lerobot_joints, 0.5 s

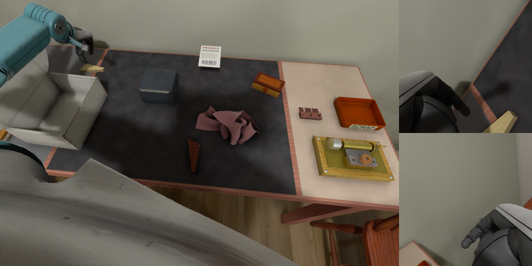R joints -20 128 -21 116 135 32 54, 520 -421 222, 58 58 -57, 71 -71 0, 24, tips 15 19 124, 15 74 125, 6 44 74. L joints 27 65 -15 68 46 -51 8, 490 666 66, -7 25 -97, -95 -32 -1, 23, tips 15 -20 124, 15 -73 125, 6 -44 74. Torso joints 306. Base. Head 26 60. Camera 128 29 544, 45 22 -87, 44 -90 0
{"right_j1.pos": -19.6, "right_j2.pos": 128.3, "right_j3.pos": -21.2, "right_j4.pos": 116.3, "right_j5.pos": 135.0, "right_j6.pos": 32.4, "right_j7.pos": 53.8, "right_grip.pos": 26, "right_thumb_x.pos": 14.7, "right_thumb_y.pos": 19.5, "right_thumb_z.pos": 124.1, "right_index_x.pos": 15.4, "right_index_y.pos": 74.1, "right_index_z.pos": 125.0, "right_middle_x.pos": 6.4, "right_middle_y.pos": 43.9, "right_middle_z.pos": 74.2, "left_j1.pos": 26.8, "left_j2.pos": 64.6, "left_j3.pos": -15.3, "left_j4.pos": 68.3, "left_j5.pos": 45.9, "left_j6.pos": -50.8, "left_j7.pos": 8.1, "left_grip.pos": 24, "left_thumb_x.pos": 15.3, "left_thumb_y.pos": -20.4, "left_thumb_z.pos": 124.2, "left_index_x.pos": 15.2, "left_index_y.pos": -73.2, "left_index_z.pos": 125.5, "left_middle_x.pos": 6.1, "left_middle_y.pos": -43.8, "left_middle_z.pos": 74.0, "t1.pos": 306.2, "forward.pos": 0.0, "left.pos": 0.0, "turn_left.pos": 0.0, "pan.pos": 25.9, "tilt.pos": 60.2}

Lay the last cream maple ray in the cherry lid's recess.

{"right_j1.pos": -19.6, "right_j2.pos": 128.2, "right_j3.pos": -21.2, "right_j4.pos": 116.2, "right_j5.pos": 135.0, "right_j6.pos": 32.4, "right_j7.pos": 53.8, "right_grip.pos": 25, "right_thumb_x.pos": 14.8, "right_thumb_y.pos": 19.3, "right_thumb_z.pos": 124.1, "right_index_x.pos": 15.4, "right_index_y.pos": 74.3, "right_index_z.pos": 125.0, "right_middle_x.pos": 6.3, "right_middle_y.pos": 44.0, "right_middle_z.pos": 73.6, "left_j1.pos": 28.1, "left_j2.pos": 59.9, "left_j3.pos": -16.8, "left_j4.pos": 59.1, "left_j5.pos": 45.5, "left_j6.pos": -44.1, "left_j7.pos": 3.1, "left_grip.pos": 24, "left_thumb_x.pos": 15.4, "left_thumb_y.pos": -20.1, "left_thumb_z.pos": 124.2, "left_index_x.pos": 15.1, "left_index_y.pos": -73.1, "left_index_z.pos": 125.1, "left_middle_x.pos": 6.3, "left_middle_y.pos": -43.8, "left_middle_z.pos": 73.9, "t1.pos": 306.2, "forward.pos": 0.0, "left.pos": 0.1, "turn_left.pos": 0.0, "pan.pos": 25.8, "tilt.pos": 60.2}
